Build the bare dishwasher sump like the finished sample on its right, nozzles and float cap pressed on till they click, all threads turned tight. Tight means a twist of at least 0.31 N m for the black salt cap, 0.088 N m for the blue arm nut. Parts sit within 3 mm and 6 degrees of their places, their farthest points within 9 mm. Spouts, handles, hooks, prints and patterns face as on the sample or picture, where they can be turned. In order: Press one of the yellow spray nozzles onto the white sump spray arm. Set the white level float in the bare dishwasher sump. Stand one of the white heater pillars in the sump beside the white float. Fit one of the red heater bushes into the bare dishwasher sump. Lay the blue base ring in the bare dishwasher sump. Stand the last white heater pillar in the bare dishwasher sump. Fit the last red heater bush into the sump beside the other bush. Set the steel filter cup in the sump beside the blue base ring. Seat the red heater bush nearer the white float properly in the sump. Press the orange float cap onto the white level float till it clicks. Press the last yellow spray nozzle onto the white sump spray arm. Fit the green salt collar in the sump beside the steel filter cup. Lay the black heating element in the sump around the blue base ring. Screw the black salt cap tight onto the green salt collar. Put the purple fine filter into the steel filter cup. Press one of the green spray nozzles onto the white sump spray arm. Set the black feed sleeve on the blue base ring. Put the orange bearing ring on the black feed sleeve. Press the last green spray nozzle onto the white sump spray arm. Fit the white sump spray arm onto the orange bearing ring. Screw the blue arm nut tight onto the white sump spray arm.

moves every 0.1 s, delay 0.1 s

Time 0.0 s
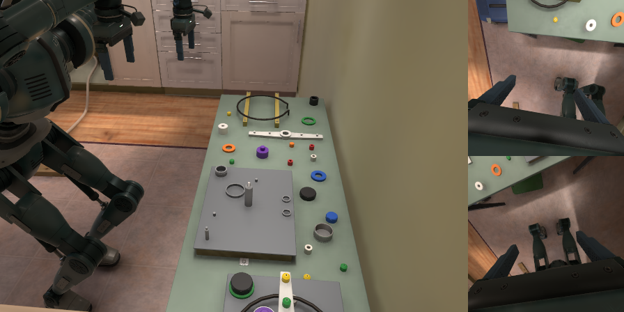C536 R424593484501600500477500403110e392550418 L455620583500600500477500403110e393567624

hold
B503501502
B510504507
B521509515
B532514523
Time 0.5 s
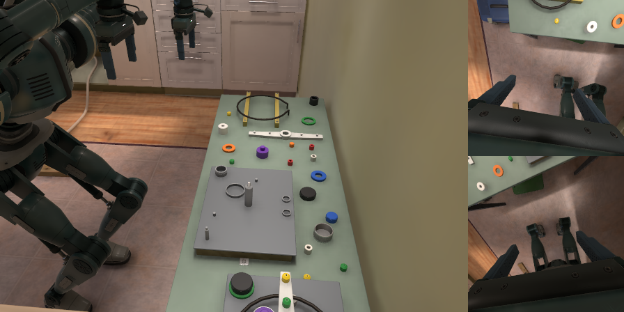C536 R426593486501600500479500402110e394550418 L457619585500600500478500402110e394567625

B541519530
B549522535
B555525540
B559528544
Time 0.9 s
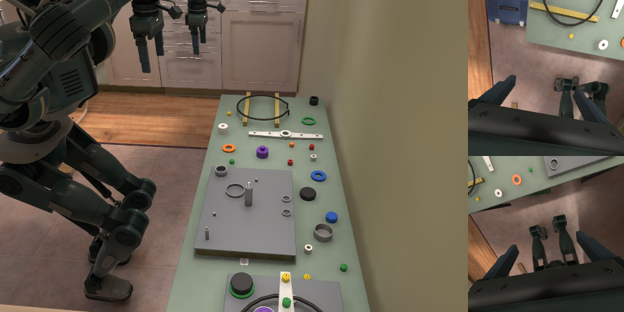C536 R447593498501600500487500401110e418550427 L469619599500600500487500401110e401567633

B562530546
B563530546
B562529545
B559527544
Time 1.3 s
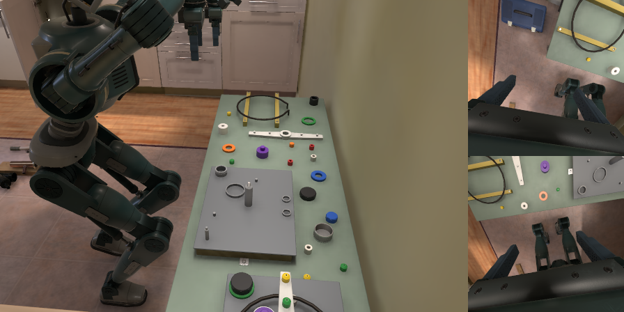C536 R475593519501600500501500400110e455550444 L483620622500600500500500400110e412567646

B555525541
B548522536
B541519529
B532515523
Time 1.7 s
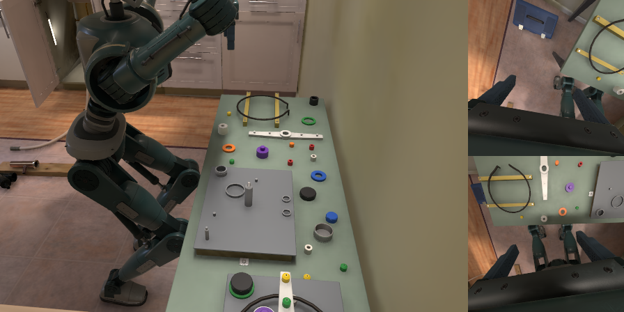C536 R497593540501600500512500401110e487550464 L493620643500600500511500401110e420567660

B522510516
B511505509
hold
hold
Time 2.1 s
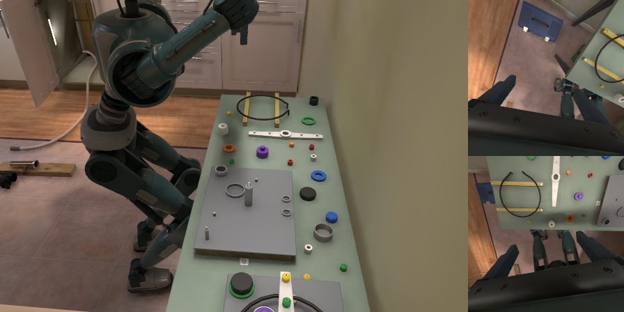C536 R504593548501600500516500401110e500550475 L496620652500600500515500401110e423567666

hold
hold
R500501501500500500460
R499508502500502500460
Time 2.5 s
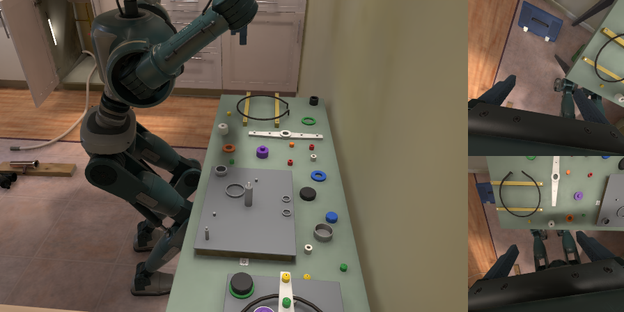C536 R503593548501600500516500401110e499550474 L495620651500600500515500401110e422567666

R497518505500504500460
R496533511500505500460
R494545515500506500460
R493552517500506500460e509513516
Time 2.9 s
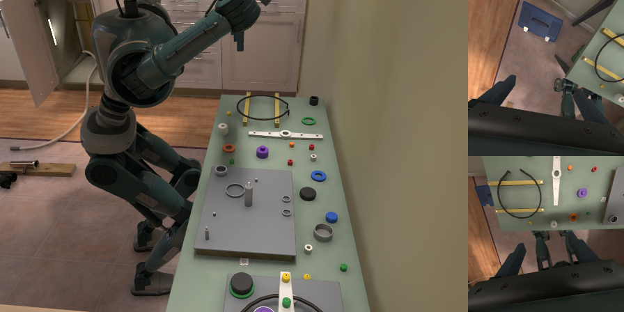C536 R502603551501600500510500401076e501552476 L496619651500600500515500401110e422567666

R492554517500505500460e508513519
R492554517500505500467
R493554518500506500500
R493555518501506499500
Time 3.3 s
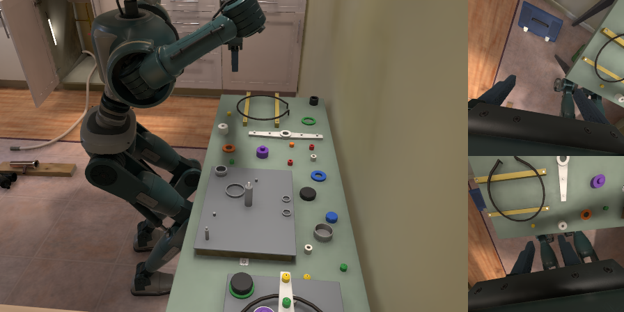C536 R499626558500600500502500400040e505558484 L496620651500600500515500401110e422567666

R492555518501505499500
R492554517500505500500e505521528
R493553517500505500500
R493553517501505500500
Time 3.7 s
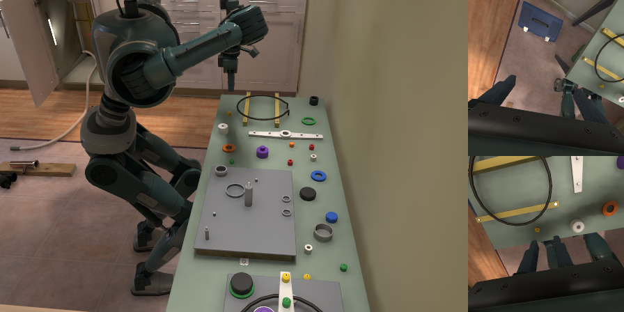C536 R496649566501600500494500400030e508568495 L496619651500600500515500401110e422567666

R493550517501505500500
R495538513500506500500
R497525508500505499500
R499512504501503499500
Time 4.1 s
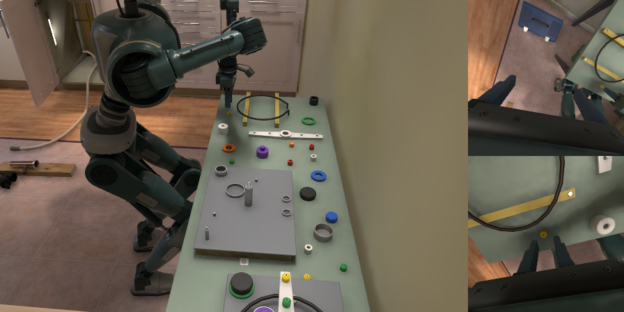C536 R494667572500600500486500401030e509579507 L496620651500600500515500401110e422567666

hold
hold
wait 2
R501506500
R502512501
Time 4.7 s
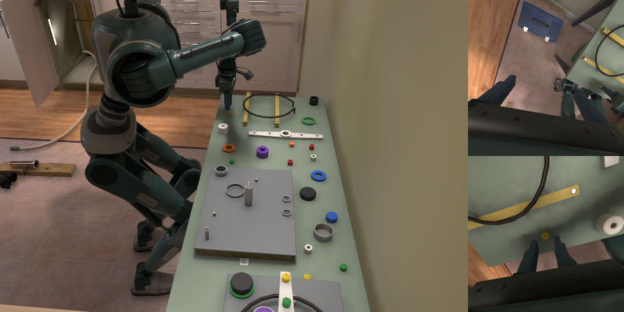C536 R494669573501600500485501401030e509580508 L496620651500600500515500401110e422567666

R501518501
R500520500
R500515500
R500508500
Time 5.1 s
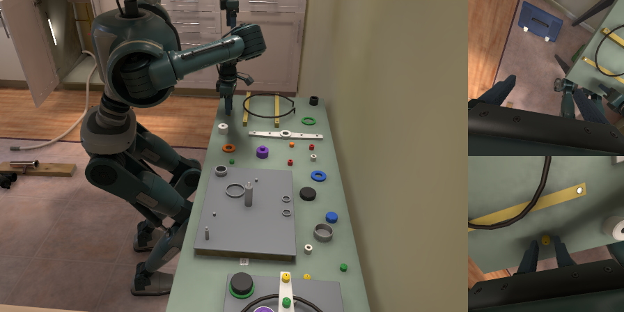C536 R494675573501600500485500401030e509584510 L496620651500600500515500401110e422567666

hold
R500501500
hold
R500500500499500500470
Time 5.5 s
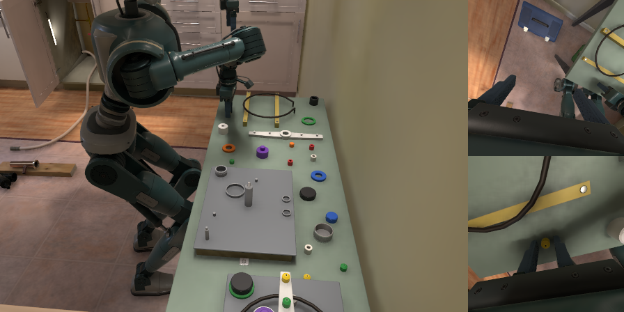C536 R494678573501600500485501401030e509586510 L496620651500600500515500401110e422567666

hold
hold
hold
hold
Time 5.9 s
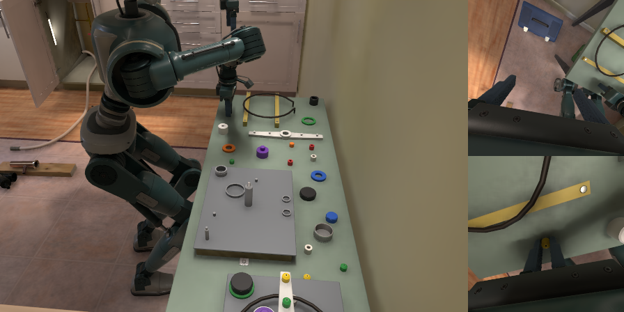C536 R494678573501600500485500401015e509586510 L496620651500600500515500401110e422567666

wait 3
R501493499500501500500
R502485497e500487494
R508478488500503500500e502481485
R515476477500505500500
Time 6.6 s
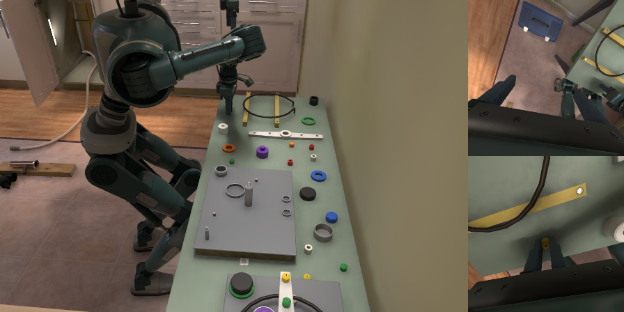C536 R495675572501600500484500401015e509583509 L496620651500600500515500401110e422567666

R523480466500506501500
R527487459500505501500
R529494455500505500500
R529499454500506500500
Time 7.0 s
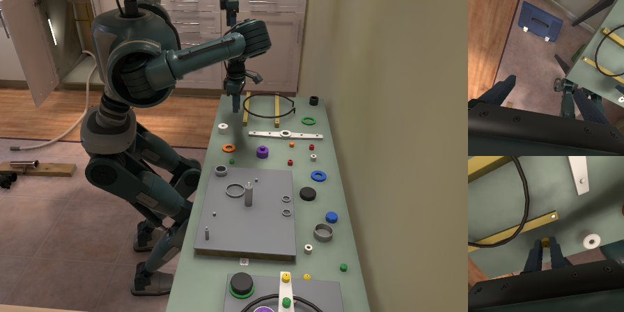C536 R503666560500600500477500403015e512577494 L496620651500600500515500401110e422567666

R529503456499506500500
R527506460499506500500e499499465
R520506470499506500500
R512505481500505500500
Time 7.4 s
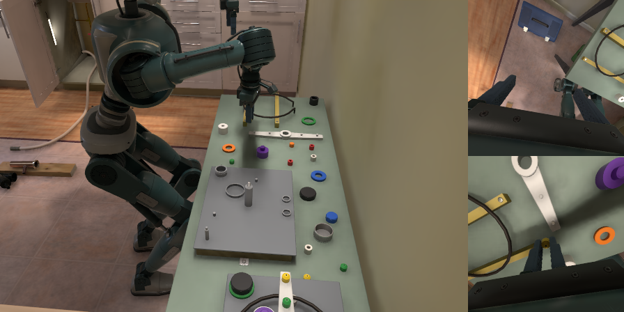C536 R514667541500600500469500405015e512576477 L496620651500600500515500401110e422567666

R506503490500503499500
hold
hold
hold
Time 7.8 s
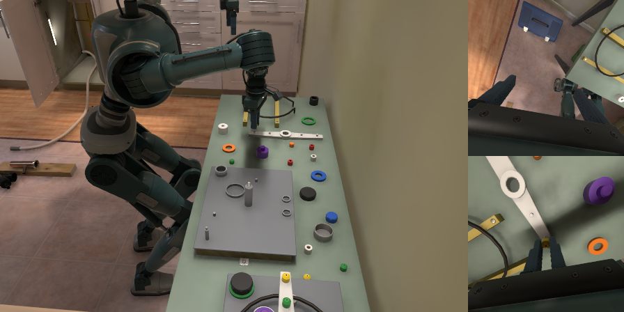C536 R518668536501600500464501407015e512576472 L496619651500600500515500401110e422567666

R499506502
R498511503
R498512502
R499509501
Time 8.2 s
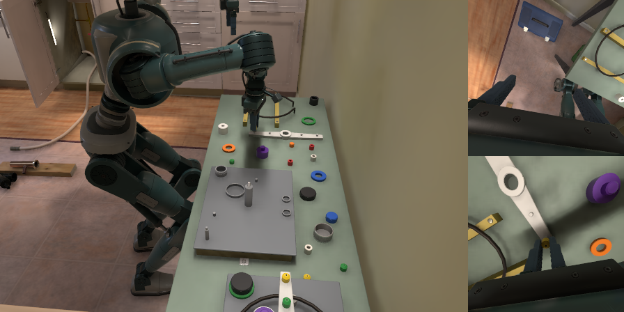C536 R517671537501600500464500407015e513577473 L496620651500600500515500401110e422567666

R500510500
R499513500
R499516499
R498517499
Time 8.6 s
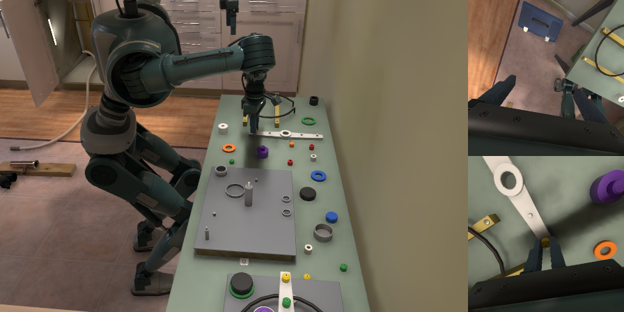C536 R517674537502600500464501407015e513579474 L495619651500600500515500401110e422567666

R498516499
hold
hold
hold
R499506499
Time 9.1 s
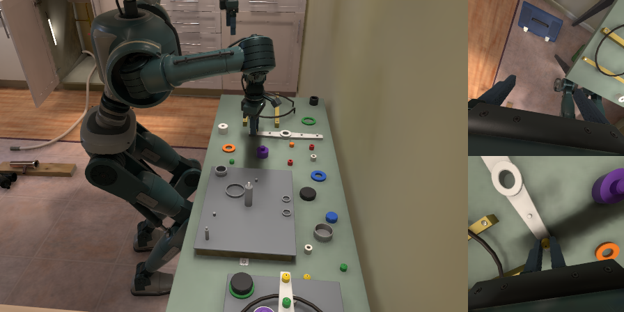C536 R517675537502600500464501407015e513580474 L495620651500600500515500401110e422567666

R499501500500500502510
R499500500
hold
hold
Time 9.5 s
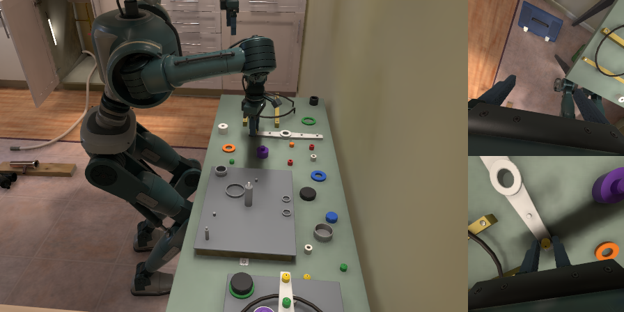C536 R517675537501600500464500407025e513580474 L496620651500600500515500401110e422567666

R500499500
hold
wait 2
R501492500
R499484500500501500500
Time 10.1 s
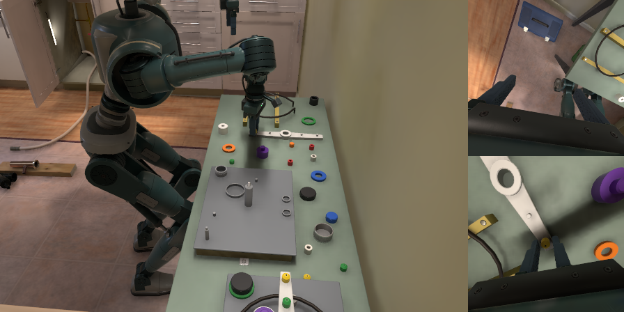C536 R517675537500600500464500407025e513580474 L496619651500600500515500401110e422567666

R491478501500504500500e496484499
R480478503500507500525e495480502
R466483506500509500500
R456492507500510500500
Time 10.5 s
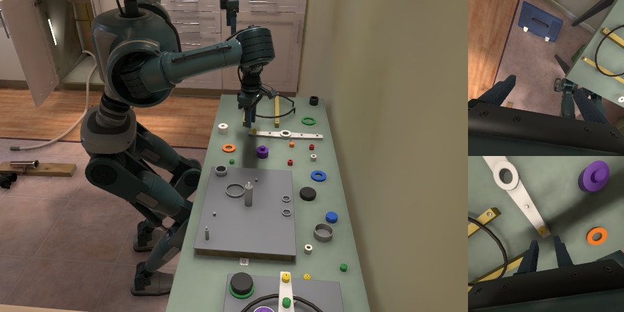C536 R512666538501600500458501409034e512574473 L496619651500600500515500401110e422567666

R453502507500510500500
R456508507500509500500
R466507505500509500500
R477503503500509500500
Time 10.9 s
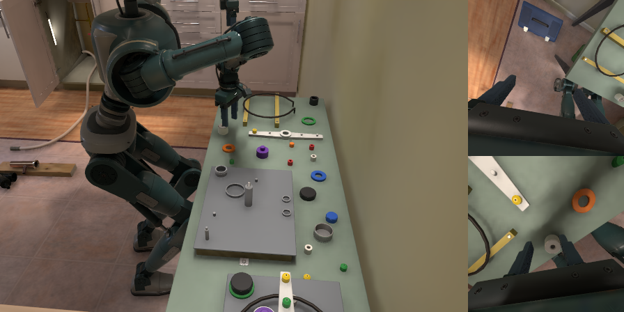C536 R493667541501600500446501416050e511571480 L496620651500600500515500401110e422567666

R489501502500506500500
hold
R500500500500501501500
hold
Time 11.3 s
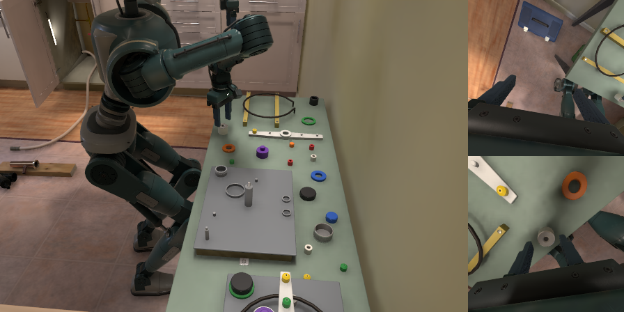C536 R489667541501600500440501420050e511571484 L496620651500600500515500401110e422567666

hold
R500506501e500500504
R500512501
R500516500
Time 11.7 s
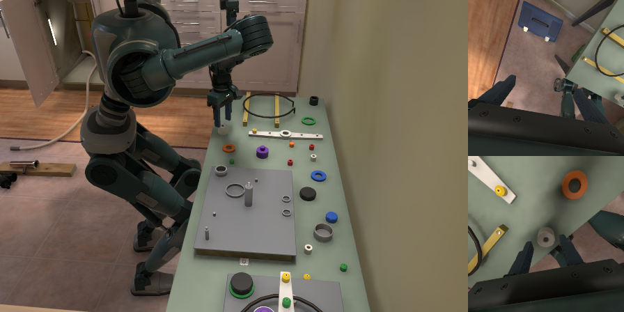C536 R489669541501600500440500420050e511571484 L496620651500600500515500401110e422567666

R500516500
R500512500
R500507500
hold
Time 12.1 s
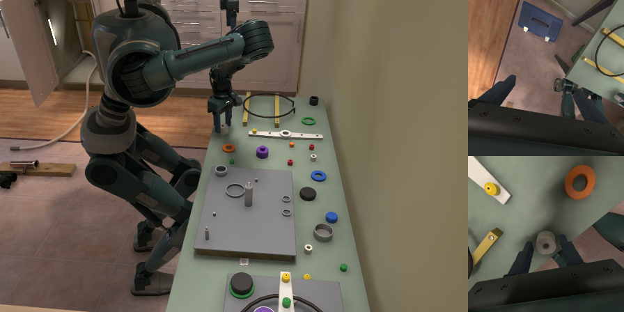C536 R489674541500600500440500420050e512575487 L496619651500600500515500401110e422567666

hold
R500500500500500500480
hold
hold
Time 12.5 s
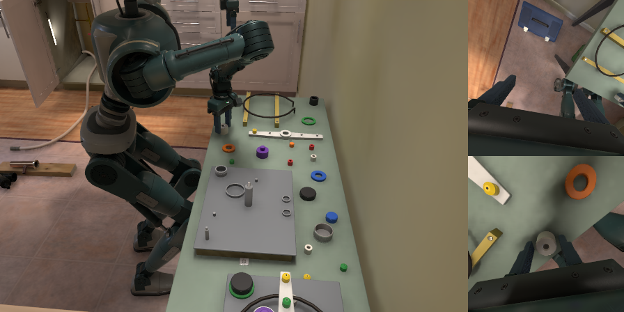C536 R489675541500600500440500420043e512575487 L496619651500600500515500401110e422567666

hold
hold
hold
R500500500500500500495
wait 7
R500492500
R502483497
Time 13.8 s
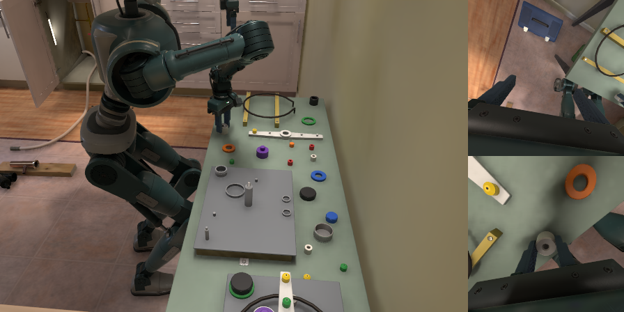C536 R489675541500600500440500420035e512575487 L496620651500600500515500401110e422567666

R508477484
R513477469
R518479457e489483446
R519484450e485487440
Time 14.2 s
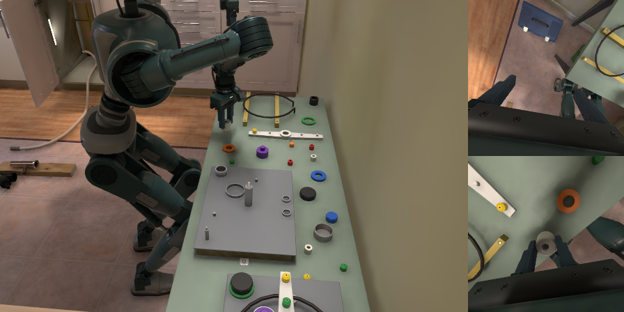C536 R493665533501600501440501420035e510569477 L496620651500600500515500401110e422567666

R518488447e482499434
R516490446e479518426
R514492445e472530424
R512493444e464533429
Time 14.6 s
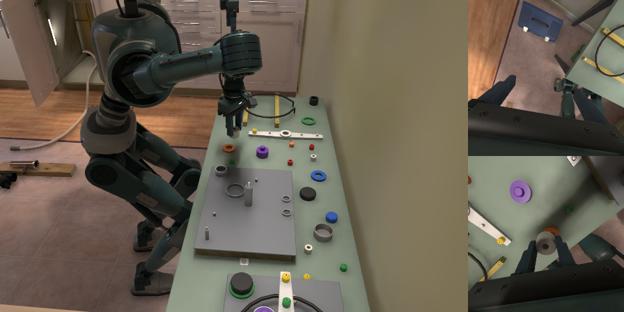C536 R499660511500600501440501420035e503569449 L496620651500600500515500401110e422567666

R510494444e456532435
R508494443
R505495443
R502495443e441531459
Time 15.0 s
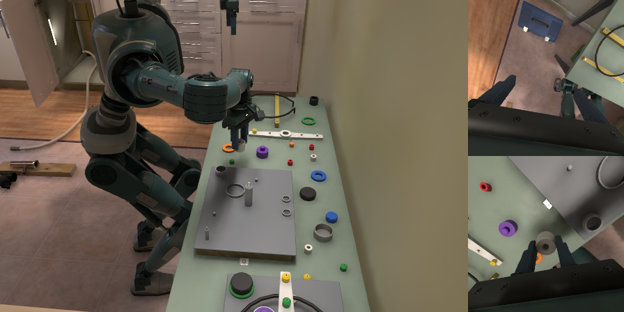C536 R503658488501600501440501420035e485582421 L496619651500600500515500401110e422567666

R500495442
R498496441
R495495442
R493496443
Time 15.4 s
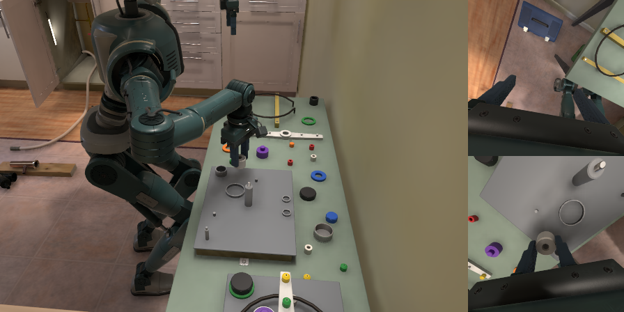C536 R502656465501600501440502420035e459595406 L496620651500600500515500401110e422567666

R490496444
R488496444499500501500e452528502
R486495444e455525505
R484495445e458512506
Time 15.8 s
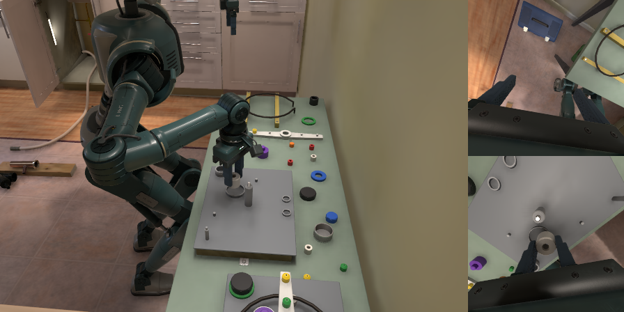C536 R498654442501600501440501420035e435608404 L496620651500600500515500401110e422567666

R481495446e460498506
R479495446499500500500e461489506
R479495448e466490507
R479495453500500500500e473489507
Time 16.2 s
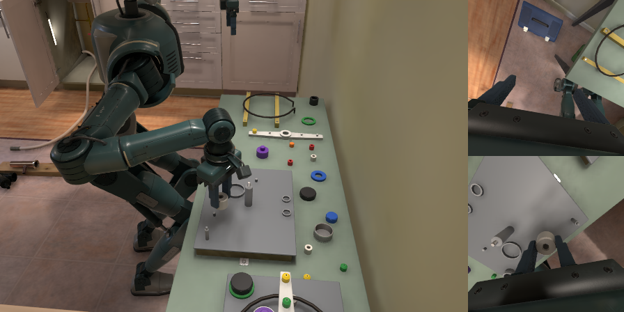C536 R489652420501600501440501420035e418609407 L496620651500600500515500401110e422567666

R483495464e479489506
R488496476e486492504
R494498489
hold
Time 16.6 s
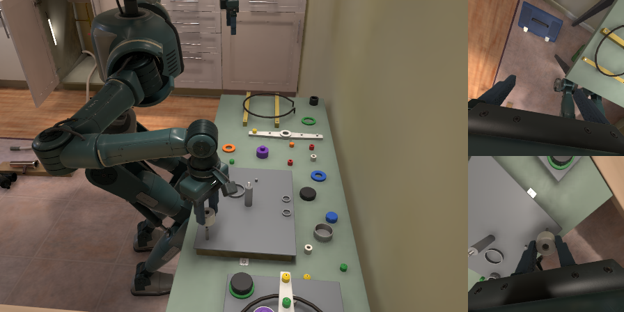C536 R483651406501600501440501420035e409605410 L496619651500600500515500401110e422566666

hold
R501500500
R501501500
R500506501
R500512502
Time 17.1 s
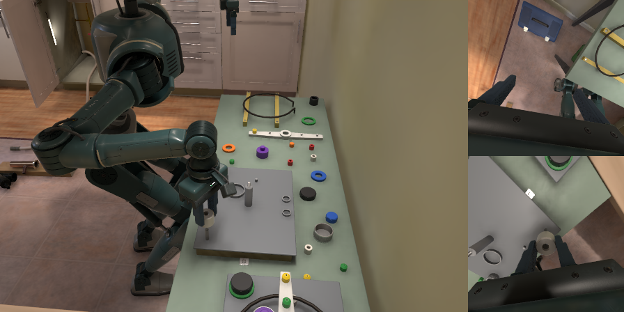C536 R483651406501600501440501420035e408605410 L496620651500600500515500401110e422567666

R500516502
R500517500
R499517500
R499517500e498504501
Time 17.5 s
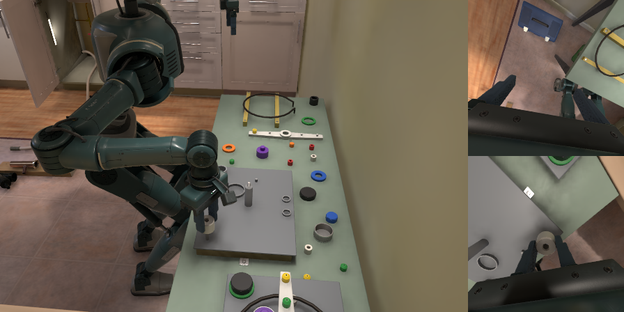C536 R483658407501600501440501420035e408605410 L496620651500600500515500401110e422567666

R500518500
R500517499
R500512500
R500507500
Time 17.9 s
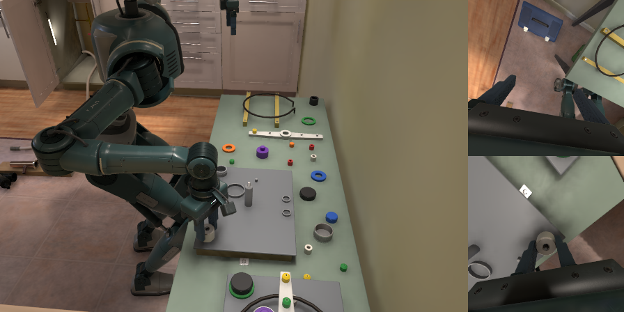C536 R483665407501600501440501420035e408606410 L496619651500600500515500401110e422567666

R500503500
hold
hold
R500501500500500500510
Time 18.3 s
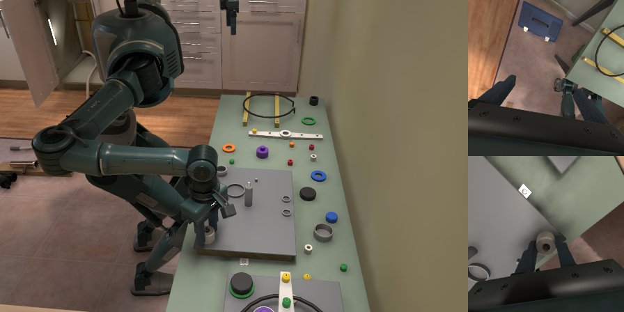C536 R483666407501600501440501420035e408606410 L496620651500600500515500401110e422567666

hold
hold
hold
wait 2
R500491500
